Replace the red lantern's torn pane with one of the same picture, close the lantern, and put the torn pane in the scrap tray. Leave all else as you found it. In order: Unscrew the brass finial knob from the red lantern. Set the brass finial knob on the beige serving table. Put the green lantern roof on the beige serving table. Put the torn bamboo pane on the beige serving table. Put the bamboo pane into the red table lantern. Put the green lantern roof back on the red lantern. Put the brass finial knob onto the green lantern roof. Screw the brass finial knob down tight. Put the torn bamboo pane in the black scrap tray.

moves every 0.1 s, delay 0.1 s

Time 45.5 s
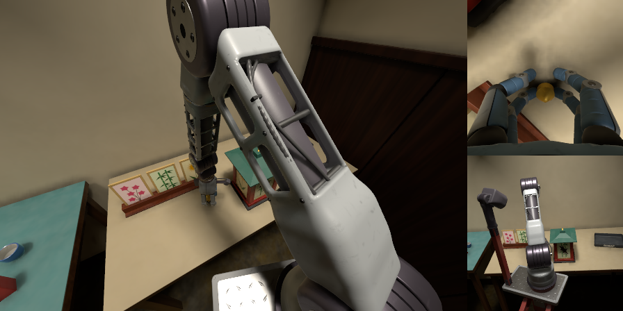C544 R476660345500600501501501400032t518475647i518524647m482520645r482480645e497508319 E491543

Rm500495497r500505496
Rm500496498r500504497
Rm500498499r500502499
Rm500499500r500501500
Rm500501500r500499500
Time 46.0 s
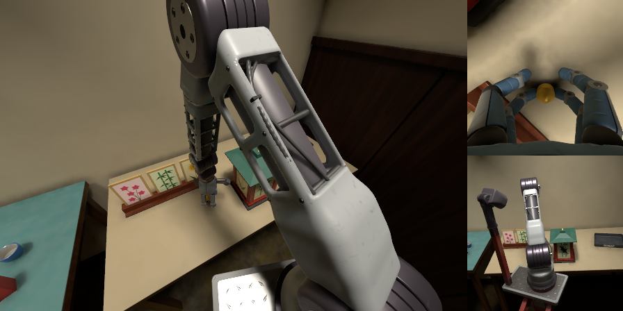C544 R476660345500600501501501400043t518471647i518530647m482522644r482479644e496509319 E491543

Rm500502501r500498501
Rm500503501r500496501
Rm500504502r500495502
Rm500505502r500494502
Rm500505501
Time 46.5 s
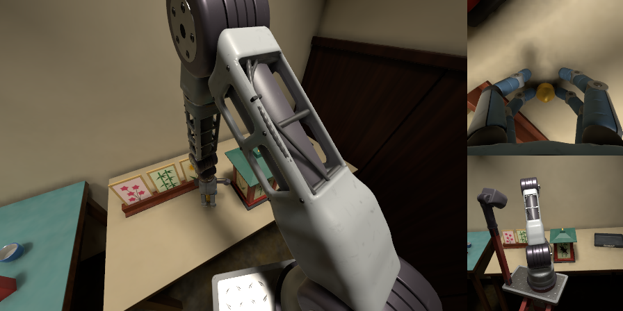C544 R476660345500600501501501400043t518471647i518530647m482526646r482474646e497508319 E491543

R500496500r500497501
R500484500m500502500
R500469500500502500500t500502500i500498500m500498500r500502500
R501452500500510500500t500504499i500495499m500495499r500505499
R503441501500518500500t500501500i500499500m500500501r500501500
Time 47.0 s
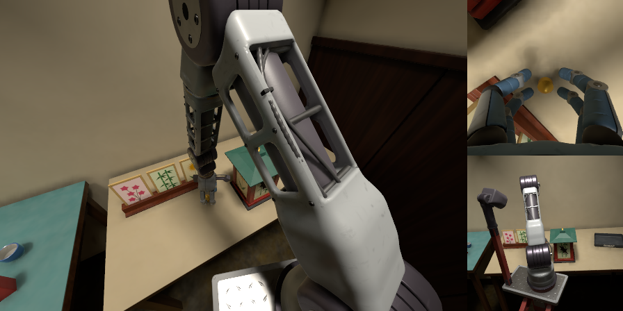C544 R476649345500600501496501400040t518472647i518528646m482527646r482473646e501500313 E491543

R505436501500527500500i500499500m500500501
R508436502499533500500t500500501r500499500
R513437504499538500500m500499500
R518438506499541500500t500501500
R524441507500544500500
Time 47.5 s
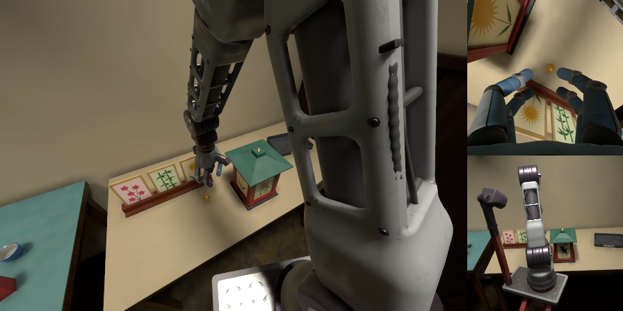C544 R481617347500600500442500419038t518473647i518527646m482527647r482473646e518483295 E491543

R530444510500545500500
R537449512500545500500
R544456514499545500500
R551466515499543500500
R556475517499539499500
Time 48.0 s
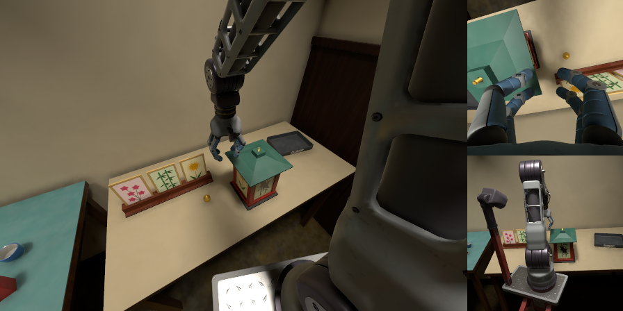C544 R501592353499600500401499484038t518473647i518527646m482527647r482473646e534475282 E491543

R558485518500534499500
R554493517500527499500
R542501513500519499500
R528503508500511499500
R514502504500505499500
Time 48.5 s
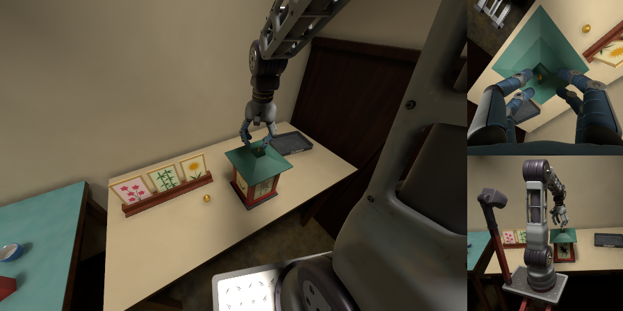C544 R524589360500600500403500526038t518473647i518527646m482527647r482473646e541475282 E491543

hold
hold
hold
hold
hold
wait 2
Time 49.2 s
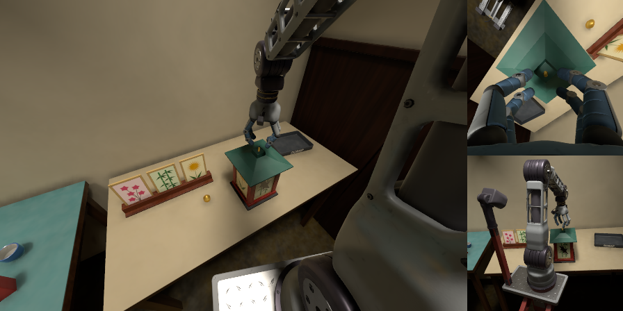C544 R526589361501600500404501527038t518473647i518527646m482527647r482473646e541475283 E491543

R499501500
hold
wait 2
R500509500500500501500
R500518500t500502500i500499500m500498500r500501500
R500524500t500506500i500495500m500494500r500504500
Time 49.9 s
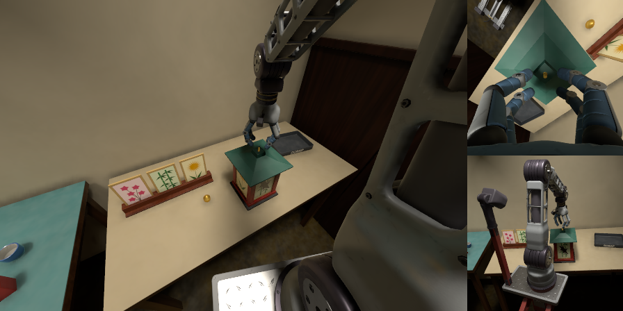C544 R525593361500600500404500527038t518474647i518527646m482527647r482473646e541476285 E491543

R500523500t500509500i500492500m500491500r500508500
R500521500t500511500i500489500m500489500r500511500
R500516500t500505500i500488500m500494500r500511500
R500509500t500505500i500495500m500494500r500504500
Rt500501499i500499500m500498499r500500501
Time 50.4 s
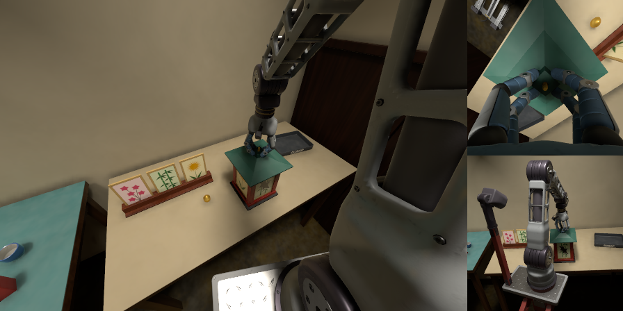C544 R525601361500600500404500527017t518483647i518516647m482518647r482483647e540477290 E491543

Rt500512495i500486494m500483493r500514494
Rt500522489i500471485m500469484r500529485
Rt500529485i500462477m500460476r500538477
Rt500527486
Rt499526486
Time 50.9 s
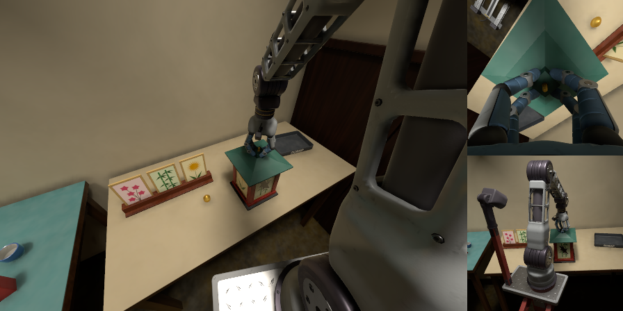C544 R525602361500600500404500527013t520487646i518515646m482515646r482484646e540477290 E491543

R500494500
R500481500
R500466500
R500456499
R504458501
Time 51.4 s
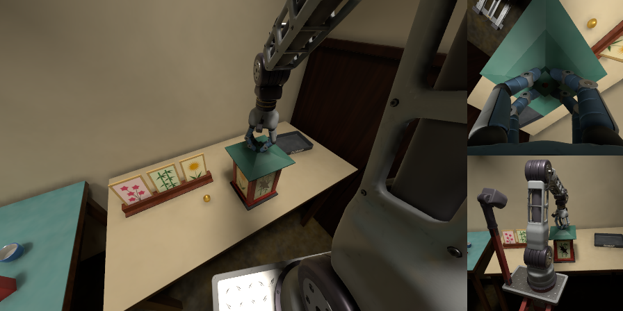C544 R525590361500600500404500527012t520487646i518515646m482515646r482484646e541475283 E491543

R512466503
R527476508
R544481512
R556489517
R562498517
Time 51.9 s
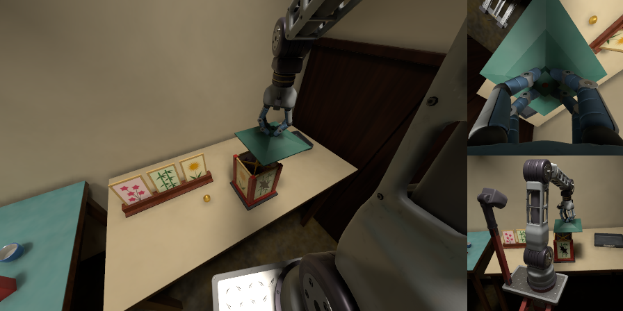C544 R541578365499600500404499527012t520487645i518515646m482515646r482484646e545474280 E491543

R561512518
R558524517
R551538515
R543547512
R534556510t498524487i501463477m501462476r501537477
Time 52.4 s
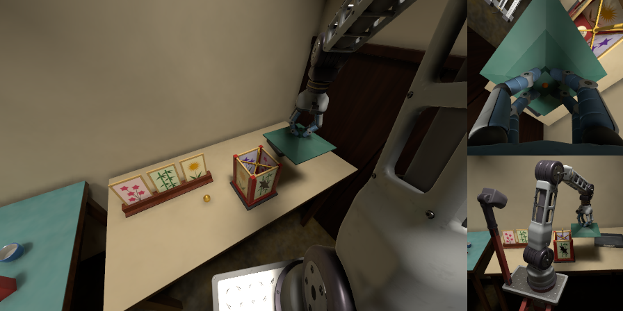C544 R568592373499600499404499527012t520487645i518515646m482515646r482484646e554479295 E491543

R526560508501500499500
R520563506
R515565504i501463477m501462476r501537477
R510567504i501463477m501462476r501537477
R506566502i501463477m501462476r501537477
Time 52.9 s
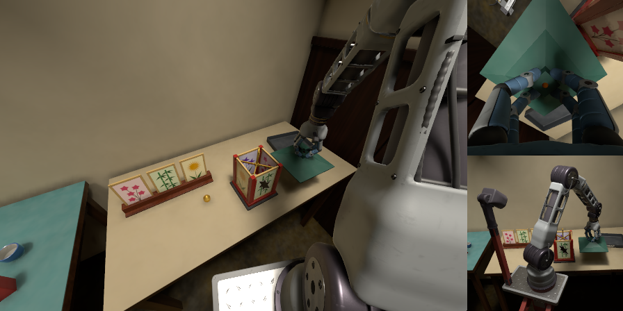C544 R579624376499600500404499527012t520487646i518515646m482515646r482484646e562491315 E491543

R504562501i501463477m501462476r501537477
R502554500i502463477m502462476r502537477
R501543501i502463477m502462476r502537477
R500530500i502463477m502462476r502537477
R500518500t499513495i501479491m501479491r501521491
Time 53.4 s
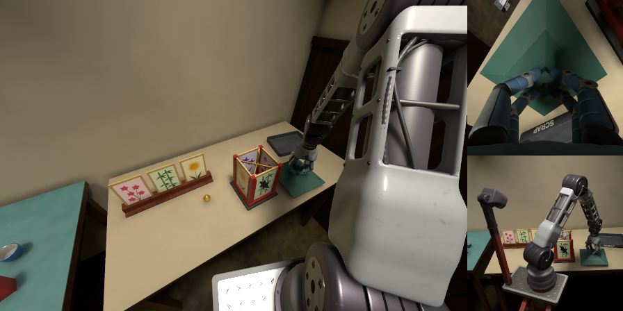C544 R580649377500600500404500527012t520487646i518515646m482515646r482484646e567505330 E491543

R499508500t500499500i500499500m500499500r500501500
R499503500i500501500m500501500r500499500
hold
Rt500500499i500501500m500501500r500499500
Rt500499500i500501500m500501500r500499500
Rt499495500i500505500m500505500r500495500
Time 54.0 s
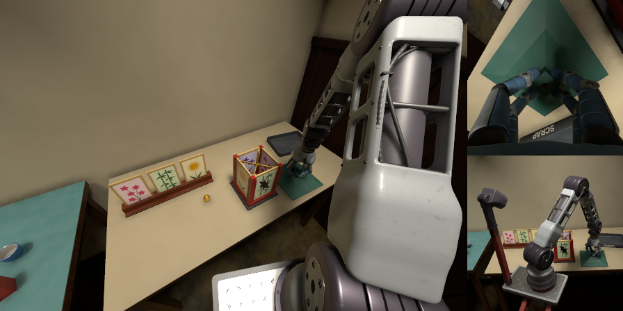C544 R580651377500600501404500527017t520485646i518518646m482517647r482482646e567506331 E491543

Rt499489501i500510500m500510500r500490500
Rt498487500i500512500m500512499r500488500
Rt499492500i500506500m500507499r500493500
Rt499498500m500502500r500499500
Ri500499500
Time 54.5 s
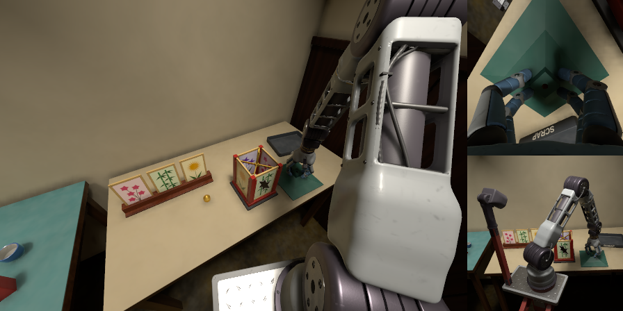C544 R580651377500600500404500527039t518473646i518528646m482527647r482473646e567506331 E491543

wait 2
R500497500t500501500i500498500m500498500r500501500
R500485500500501500500t500504500i500495500m500495500r500504500
R499470499500502500500
R496453498500506500500t500504500i500496500m500495500r500504500
R491444495500511500500t500504500i500496500m500495500r500504500
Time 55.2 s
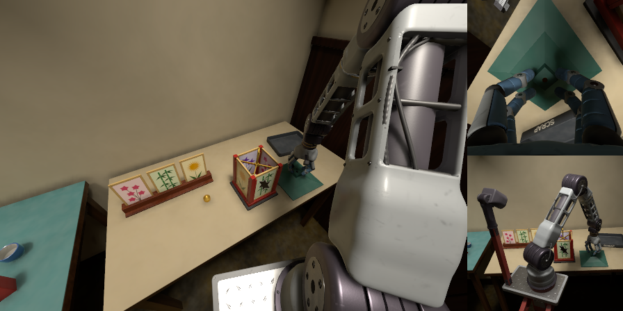C544 R579640376500600500405500531030t518477646i518523646m482523647r482477646e565499325 E491543

R484440490500515500500t500504500i500496500m500495500r500504500
R478442486499517500500t500504500i500496500r500504500
R471446482499519500500t500503499i500494498m500494498r500506498
R466450479499521500500t500512496i500482494m500482493r500518494
R460455475500521501500t500499500i500500501m500499500r500500501
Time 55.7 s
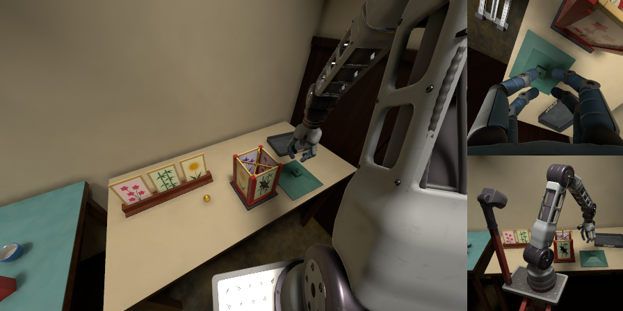C544 R567612369501600500419500558014t518484645i518514645m482513645r482485645e555483302 E491543

R457459473500521501500t500505499i500492498m500492498r500507498
R454464471499520501500t500494502i500509503m500510503r500492503
R453469470499519500500t500497502
R452476470499517500500m500508502
R454482471500514501500
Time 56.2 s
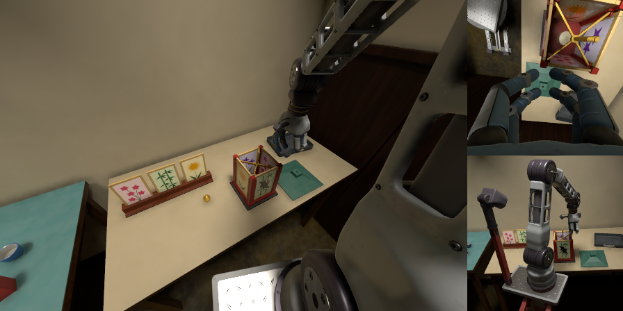C544 R544594354501600500443500582019t518482647i518517646m482517646r482483646e546474279 E491543

R463491477499510501500
R474498484499506501500
R487502493
hold
hold
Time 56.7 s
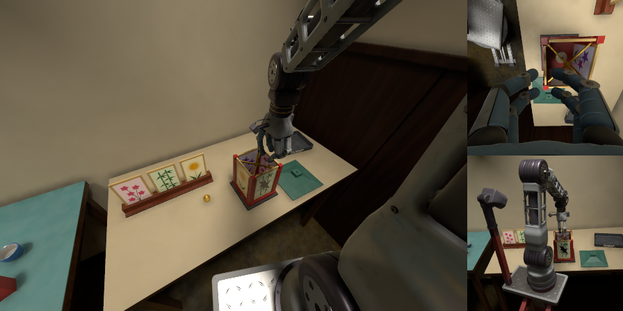C544 R533592347500600500451501587020t518482647i518518646m482518646r482482646e544473272 E491543

hold
hold
R500512500
R500524499501500500500
R500533499
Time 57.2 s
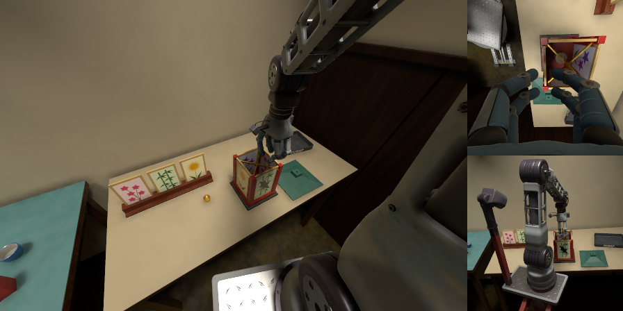C544 R533597347500600500451500587020t518482647i518518646m482518646r482482646e544473275 E491543

R500533499t500502500i500499501m500500501r500501501
R500533501t500506500i500496501m500496501r500504501
R500529500i500495500r500505500
R500524500t500506500i500494500m500495500r500506500
R500519500t500506500i500494500m500494500r500506500
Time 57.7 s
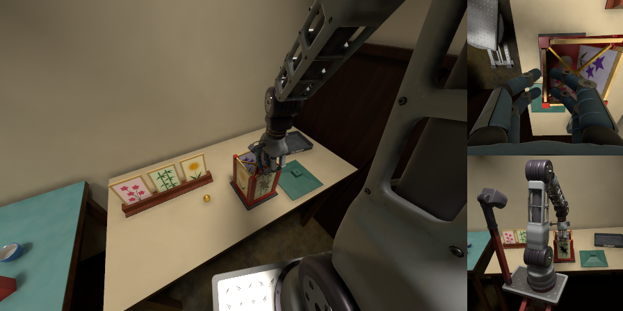C544 R533612347500600500451500587010t518488647i518514647m482514647r482487647e542476287 E491543

R500511500t500506500i500494500m500494500r500506500
R500504500t500506500i500494500m500494500r500506500
Rt500500499i500498499m500497499r500506499
Rt500506497i500491496m500491496r500508496
Rt500511494i500484492m500484492r500514492
Rt500515492i500479489m500479489r500520489
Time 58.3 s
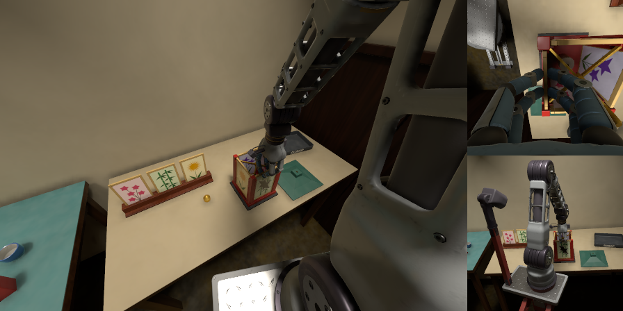C544 R533615347500600500451500587001t518492647i518510647m482509647r482492647e541477290 E491543

Rm500480490r500519490
R500493500t500514493
R500480500
R500464500
R500451500
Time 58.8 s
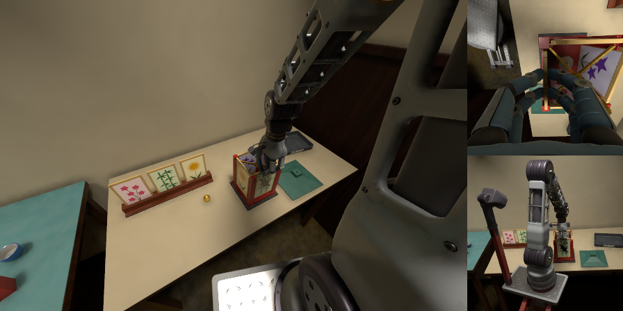C544 R533608347500600500451500587000t518493646i518509646m482509646r482492646e542475283 E491543

R500444500
R500441500
R500442500
R500442500
R499441502500503499500
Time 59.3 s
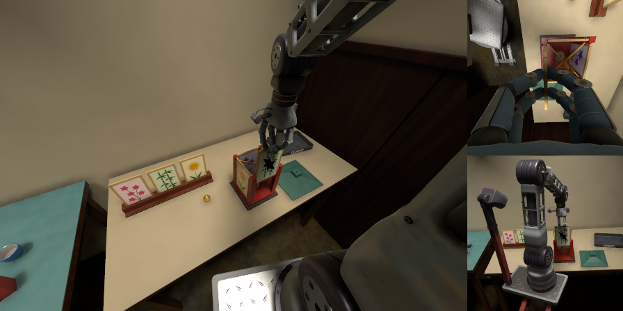C544 R533579347500600501451499587000t518493646i518509646m482509646r482492646e545471264 E491543

R497439504500508498500
R493441513501514496500
R488446525501518495500
R480458538502522494500
R475473549503525494500
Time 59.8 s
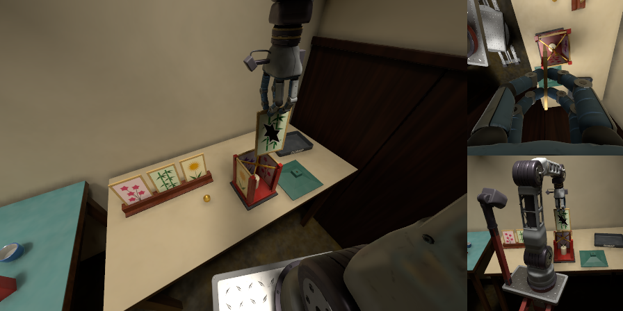C544 R529551356507600502474500597000t518493646i518509646m482509646r482492646e545472264 E491543

R471490555505527493500
R471505558506529493500
R471518556507530493500
R473529553508531493500
R474537548510531493500
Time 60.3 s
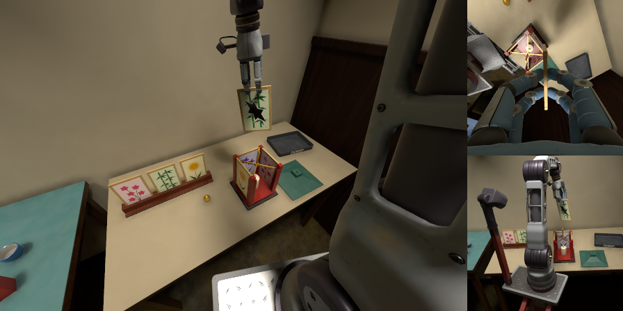C544 R515553383521598505524490597000t518493646i518509646m482509646r482492646e533479292 E491543

R477544545511532493500
R479549540512531494500
R482554535513530494500
R484557529513529494500
R487560525513527495500
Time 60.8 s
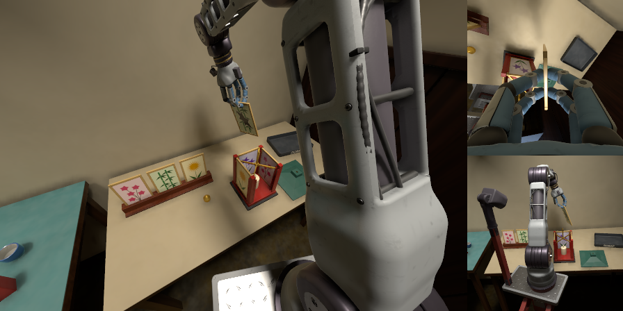C544 R505578402536593508567468568000t518493646i518509646m482509646r482492646e520493314 E491543

R489561520513525495500
R491563516513523496500
R493564512512521496500
R496562507511518497500
R497555504509513498500
